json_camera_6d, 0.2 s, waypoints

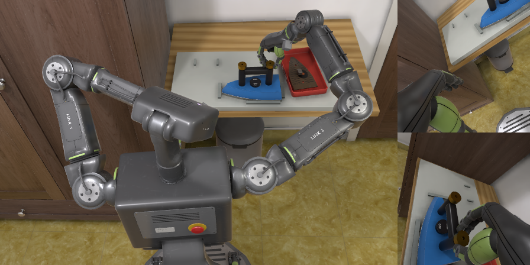R 243 -234 1374, 6 64 77, -82 -40 40, 20, tips 15 29 124, 24 63 125, 7 65 126, -10 40 59, -21 40 54. L -61 10 1227, 7 73 68, 4 68 -73, 96, tips 15 12 123, 21 -106 124, 4 -106 125, -13 -107 122, -28 -104 102. Base. Camera 1074, -7 -64 -77
{"right": {"position": [0.243, -0.234, 1.374], "rotation": [-0.562, 0.658, -0.502, -0.825, -0.398, 0.401], "gripper": 0.020, "thumb": [0.015, 0.029, 0.124], "index": [0.024, 0.063, 0.125], "middle": [0.007, 0.065, 0.126], "ring": [-0.010, 0.040, 0.059], "little": [-0.021, 0.040, 0.054]}, "left": {"position": [-0.061, 0.010, 1.227], "rotation": [0.997, -0.078, -0.024, 0.036, 0.682, -0.730], "gripper": 0.096, "thumb": [0.015, 0.012, 0.123], "index": [0.021, -0.106, 0.124], "middle": [0.004, -0.106, 0.125], "ring": [-0.013, -0.107, 0.122], "little": [-0.028, -0.104, 0.102]}, "base": [0.000, 0.000, 0.000]}

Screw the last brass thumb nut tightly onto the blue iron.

{"right": {"position": [0.244, -0.234, 1.373], "rotation": [-0.810, 0.482, -0.335, -0.583, -0.594, 0.555], "gripper": 0.006, "thumb": [0.018, 0.053, 0.115], "index": [0.022, 0.052, 0.121], "middle": [0.006, 0.051, 0.120], "ring": [-0.010, 0.041, 0.057], "little": [-0.021, 0.041, 0.052]}, "left": {"position": [-0.061, 0.010, 1.227], "rotation": [0.997, -0.078, -0.024, 0.036, 0.683, -0.730], "gripper": 0.096, "thumb": [0.015, 0.012, 0.123], "index": [0.021, -0.106, 0.124], "middle": [0.004, -0.106, 0.125], "ring": [-0.013, -0.107, 0.122], "little": [-0.028, -0.104, 0.102]}, "base": [0.000, 0.000, 0.000]}
